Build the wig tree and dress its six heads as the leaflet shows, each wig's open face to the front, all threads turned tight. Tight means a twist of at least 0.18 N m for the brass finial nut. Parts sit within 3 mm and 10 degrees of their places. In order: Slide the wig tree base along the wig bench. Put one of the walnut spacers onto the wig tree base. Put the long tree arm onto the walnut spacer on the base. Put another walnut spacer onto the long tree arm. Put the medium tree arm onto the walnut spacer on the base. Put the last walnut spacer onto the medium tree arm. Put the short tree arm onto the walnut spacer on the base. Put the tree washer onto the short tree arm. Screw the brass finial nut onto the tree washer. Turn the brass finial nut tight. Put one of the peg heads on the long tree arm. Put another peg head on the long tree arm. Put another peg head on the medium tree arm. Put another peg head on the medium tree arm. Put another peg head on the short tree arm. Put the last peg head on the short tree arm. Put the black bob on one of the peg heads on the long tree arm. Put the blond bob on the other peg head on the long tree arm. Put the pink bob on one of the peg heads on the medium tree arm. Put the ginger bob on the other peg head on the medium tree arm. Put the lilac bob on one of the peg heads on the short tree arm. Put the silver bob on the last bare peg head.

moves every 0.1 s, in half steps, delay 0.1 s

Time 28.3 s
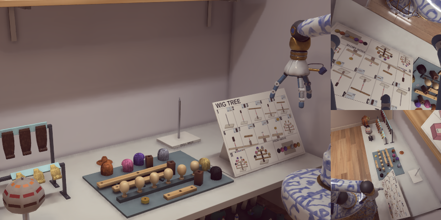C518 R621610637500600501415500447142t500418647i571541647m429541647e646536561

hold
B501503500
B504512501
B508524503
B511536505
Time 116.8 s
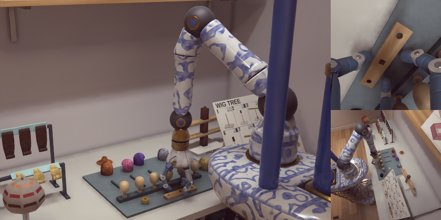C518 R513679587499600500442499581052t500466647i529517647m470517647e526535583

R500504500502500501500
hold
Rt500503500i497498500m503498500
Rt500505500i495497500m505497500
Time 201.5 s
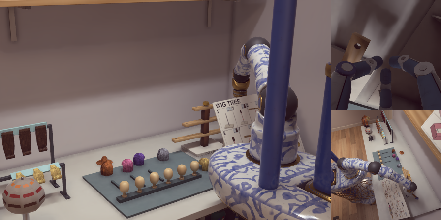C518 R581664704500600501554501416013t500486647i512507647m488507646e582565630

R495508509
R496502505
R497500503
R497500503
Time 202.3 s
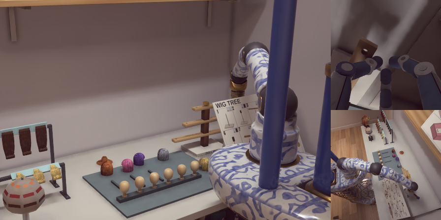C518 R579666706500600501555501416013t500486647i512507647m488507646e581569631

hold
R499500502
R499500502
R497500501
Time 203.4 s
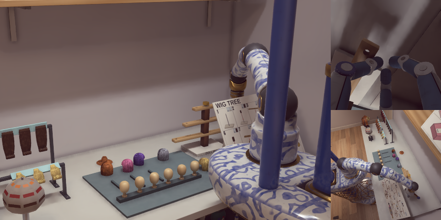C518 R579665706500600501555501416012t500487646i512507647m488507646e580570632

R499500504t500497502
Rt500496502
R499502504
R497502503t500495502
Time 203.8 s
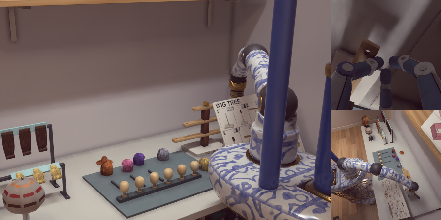C518 R579665707500600501555501416012t500487646i512507647m488507646e580571632

hold
Rt500494502
hold
Rt500493502
Rt500492503
R499500504
hold
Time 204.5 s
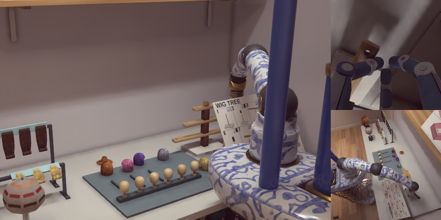C518 R579665707500600501555501416012t500487646i512507647m488507646e580571632

R496502505t500492503
hold
R496500505
R496500505t500491504
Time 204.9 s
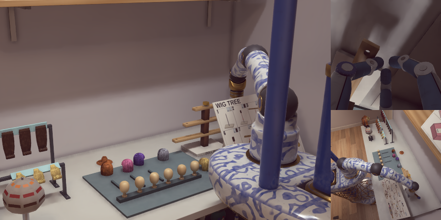C518 R578665707500600501555501416012t500487646i512507647m488507646e580572632

R495502507t500490504
hold
Rt500489504
R497502501t500490503
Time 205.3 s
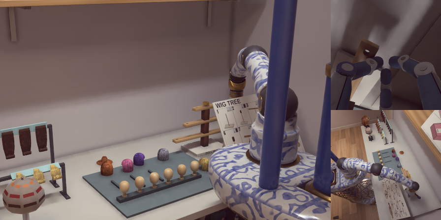C518 R578665708500600501555501416013t500486647i512507647m488507646e580573632

hold
hold
R501502496
R504502491t500493502
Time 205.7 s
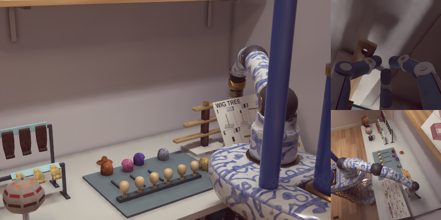C518 R578665708500600501555501416014t500484647i512507647m488507646e580572632

R507502488t500494502
R507502488t500496501
Rt500499501
R501500498t500504499
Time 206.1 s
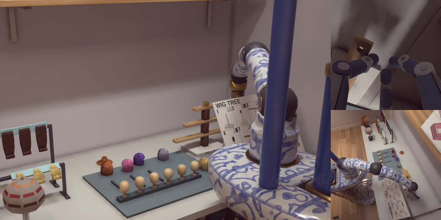C518 R579665705500600501555501416018t500478649i512507647m488507646e581569631

Rt500507498
hold
R501496498t500501498i503502500m497502500
R500478500t500493499i508505500m492504500
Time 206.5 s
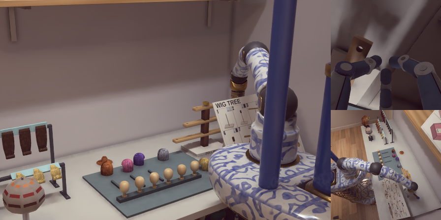C518 R579666705500600501555501416014t500484647i512507647m488507646e581569631

R498456499t500489500i511506500m489506500
R496428499
R494406498
R484396496
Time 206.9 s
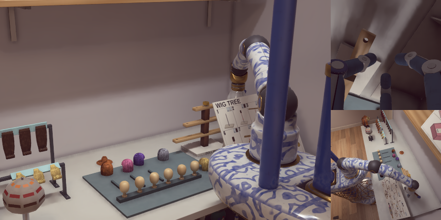C518 R579654705500600501555501416035t500474647i522513647m478513646e580563630

R471398493
R451408488
R434420481
R417434476
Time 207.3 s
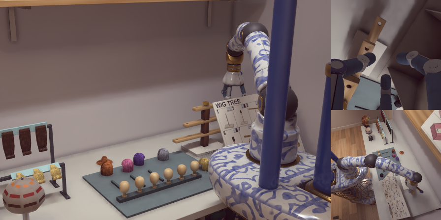C518 R571633703500600501555501416038t500473647i523513647m477513646e577551625

R409448474e467470479
R409466474e469478481
R418482475499500502500e466486487
R433498480
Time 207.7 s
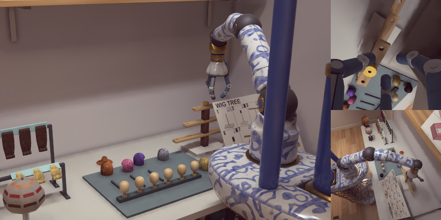C518 R552624697500600501555501416038t500473647i523513647m476513646e569544619

R454506486
R479506494
R494502498
R500500500
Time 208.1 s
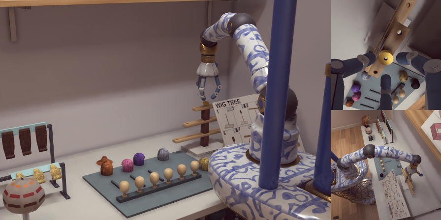C518 R544624695499600501555501416038t500473647i523513647m476513646e564543618

hold
R500502500
R500508500
R500516500
R500520500
R500520500498500499500
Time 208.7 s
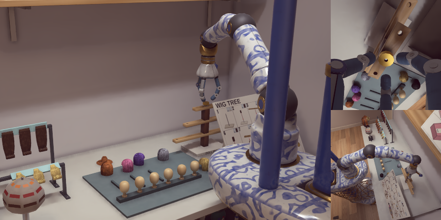C518 R544626695499600501555501416038t500473647i523513647m476513646e564544618

R500518500
R500518500
hold
hold
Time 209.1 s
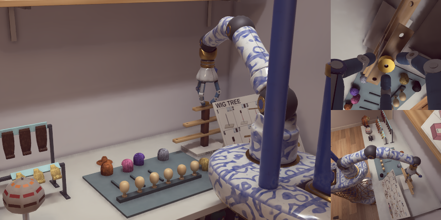C518 R544630695499600500555500416038t500473647i523513647m476513646e564546619

R500500500
Rt500506500i495497500m505497500
Ri490495500m509495500
Rt500506500i491495500m509495500
Rt500506500i495497500m505498500
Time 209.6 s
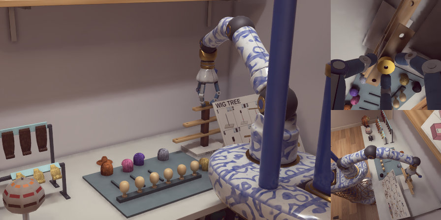C518 R544631695499600500555500416034t500476647i522512647m478512647e564546619

Rt500504498i495497497m504498498
Rt500511495i486492492m513493493
Rt500517491i478488486m520488487
hold
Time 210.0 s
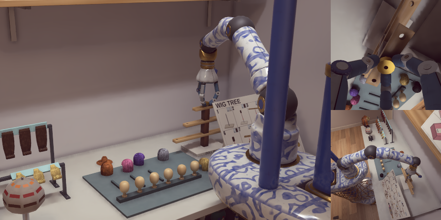C518 R544631695499600500555500416022t500481646i516509647m484509646e564546619

Rt500517491i477487486m521488486
Rt500517491m522488486
Ri477487486
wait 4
R501496498
hold
hold
R500496500500494500500i477488486
R500498500500488500500t500519490i475487484m523487485
R501500498500480500500t500517491i477488486m522488486
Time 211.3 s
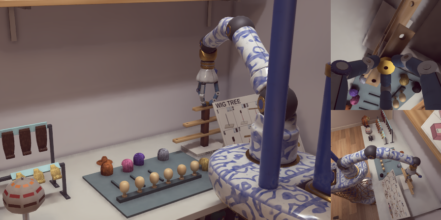C518 R544631695499600500556500417021t500481646i516509646m484509646e564546619

R501502498500474500500
R499502497500470500500m523490486
R501502498500468500500t500520490i476484483m526489484
R500502500500466500500t500518491i477483484m525491485
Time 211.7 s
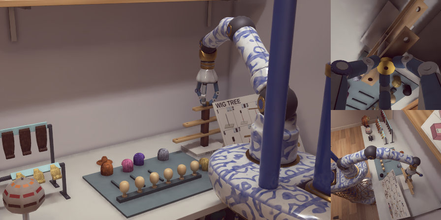C518 R544631695500600500568500426021t500482646i515511646m483507646e565546620

R500502500500468500500t500519490i477482483m527492484
R500500500500468500500t500521488i475479480m530492481
R500500500500470500500t500523487i473476478m533491479
R500500500499480502500i474475477m534493479
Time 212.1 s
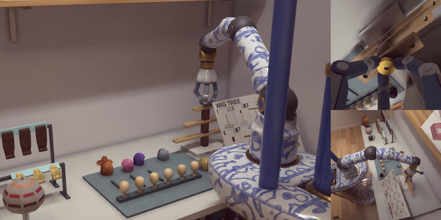C518 R544631695500600500585500447020t500483645i513513646m483504645e566546620

Ri475473477m534494479
Ri476472477m534496479
hold
Ri477471478m535497479
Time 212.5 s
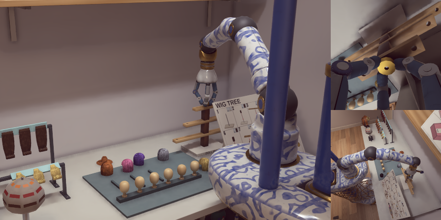C518 R544631695499600500589501455020t500483645i512514645m483503645e566546620

hold
R502502501t499522487i477470477m535498479
hold
Rt499522487i478469477m536500479
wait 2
R502502501500484500500t499522487i478468476m536501479
R502502501500472500500
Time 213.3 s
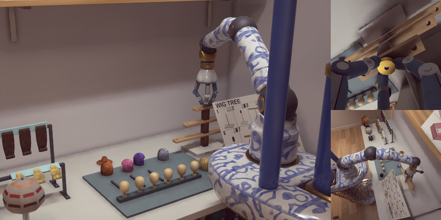C518 R544632694499600500589501454019t500483645i513513645m484504645e566546620

R502502501500478500500t499522487i479467476m537503479
hold
Rt499522487i479466476m537504479
R503502503t499522487
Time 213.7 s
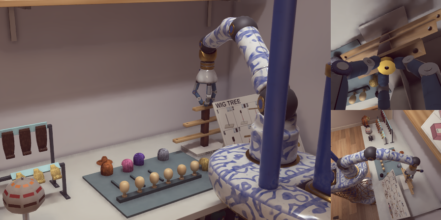C518 R544632694499600500594500466019t500483645i514513646m484505645e567546620

R503502503500496500500t499522487
R502502505500482500500
R502500505502468501500t499521488i468478476m530494481
R504498506502458501500t499514492i470500485m519479484
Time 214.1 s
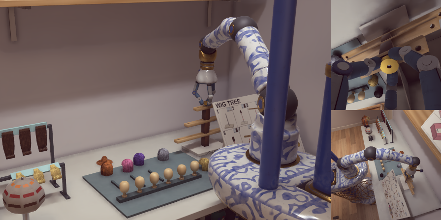C518 R543632694500600500595500470019t500490641i518488640m498520641e567546620

R504498506500454500500t500507497i478511494m508477491
R503498508500448500500t500500503i485514500m503477494
R502502505500444500500t500494507i489514503m500483498e517506506
R502506505500440500500t500492508i491515503m498484500
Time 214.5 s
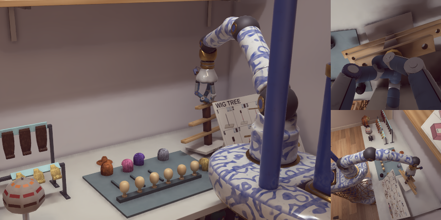C518 R544631694499600500600501503010t500505634i507483636m504514639e569545620

R502508505498434499500t500490508i493516503m496486501
R500508506498428499500t500488508i495517504m494488501
R498508506500420500500t500488507i496518504m493490501
R499508504500412500500t500488507i497518504m493491501
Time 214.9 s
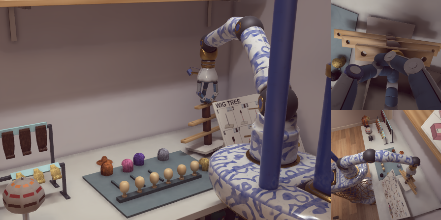C518 R544630694499600501588500548006t500502638i509485640m500512643e572546621

R499508504500406500500t500489506i497517504m494494501
R499504504499402502500i496514503m500499500
R497502503499398502500t500493503i497511502m502502500e522512511
R497500503500394500500t500493502i500509501m501505500
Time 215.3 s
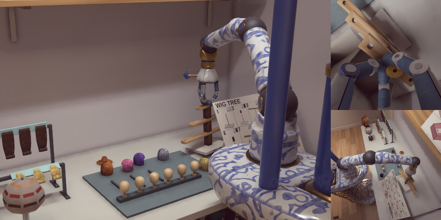C518 R544631694499600500539500592007t500492644i512498645m487502646e575547622

R499502504500404500500t500494502i504507501m499505501
R499502504500438500500t500496501i504508501m500509501
Ri503507501m500511502
Rm501513502
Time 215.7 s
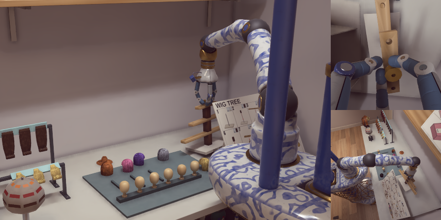C518 R544631694500600500476500597014t500485647i514506646m485499645e578548623

Rm500514502
Rm500514502
Rm499512503
Ri500500501m499513503
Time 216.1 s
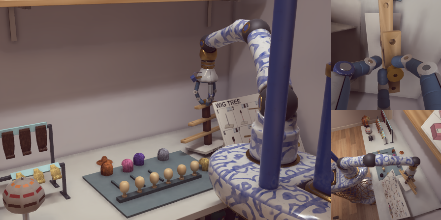C518 R544630694500600500474500597016t500484647i515510647m486503645e578548623

Ri500499500m499514503
hold
R501504503i500498500m499515503
R503504499m499516503
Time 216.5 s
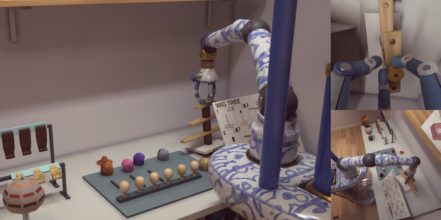C518 R544630694500600500474500597017t500484647i515511647m486504646e578548623

R503504497i499497500m499517503
R504506495m499517503
R506506496i499496500m499517503
R506506496
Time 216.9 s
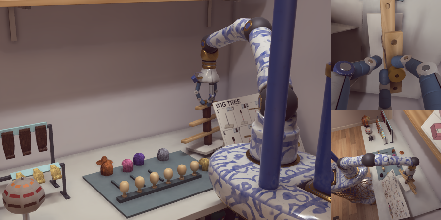C518 R545631693500600500474500597016t500484647i514510647m486506646e579547622

R506506496m499517502
R506506496i500497500
R505506498
R503506499m499516502
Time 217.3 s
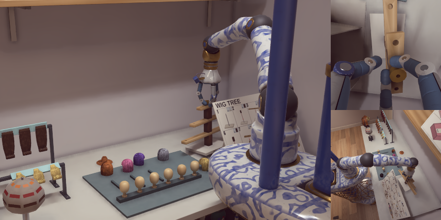C518 R547631691500600500474500597016t500484647i513508647m487508647e581545621

R503506499
R503506499
R503506499
R500506500i501499500m499515501
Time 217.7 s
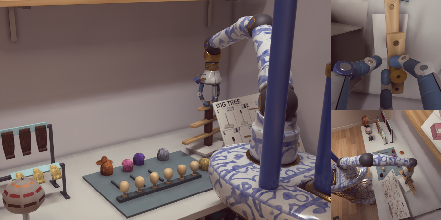C518 R548631690500600500474500597016t500484647i513507646m486509647e582544621

R500504500m499514501
R500504500i502499500
Rm499512501
R499500504i502500501
